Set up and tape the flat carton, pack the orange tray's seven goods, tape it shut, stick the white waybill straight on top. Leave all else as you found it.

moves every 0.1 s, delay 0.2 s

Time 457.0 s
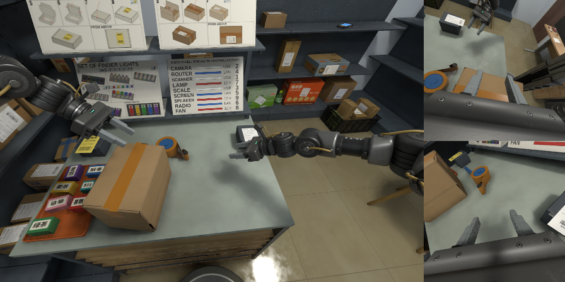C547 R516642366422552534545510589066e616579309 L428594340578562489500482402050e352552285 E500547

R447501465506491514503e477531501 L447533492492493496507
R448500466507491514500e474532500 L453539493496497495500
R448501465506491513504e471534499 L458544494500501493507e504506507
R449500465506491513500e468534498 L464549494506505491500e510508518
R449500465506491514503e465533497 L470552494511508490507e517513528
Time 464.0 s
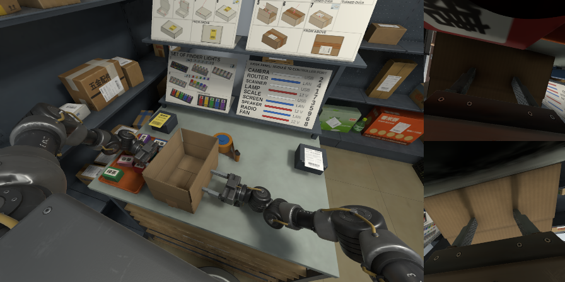C546 R508655342415501552448500415079e592609266 L468654366580534451552500585080e403576350 E532547

hold
hold
hold
hold
hold
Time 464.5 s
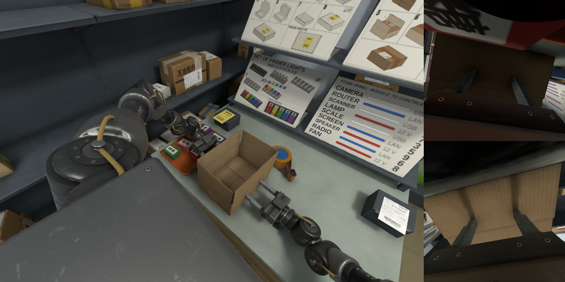C546 R540655334433501574426500433079e598610238 L508655369563534430574500567080e441576373 E549546

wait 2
R499497499 L500499500
R503496496499500498500 L497496505500499500500
R506492495492500492500e528471499 L494485512499495505500
R508486494483500487500e540450501 L492474519497489511500
R510479493476501488500 L492474524494481519500e471460500
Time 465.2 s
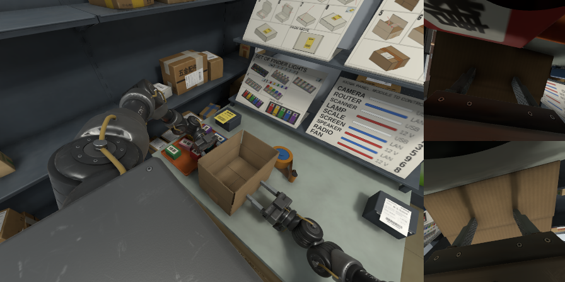C546 R541654333433506574426500433079e603605237 L507652371564535431573502568080e440574373 E549546

R514476493472504495500 L492483527493475526500e467465496
R521474495467509510500 L489492527492473529500e468475492
R527471497463515523500 L486495528493472530503e472483492
R531472495460519529500 L482498527493472530500e477488493
R530473491461521530500 L480500525494473529500e484490494
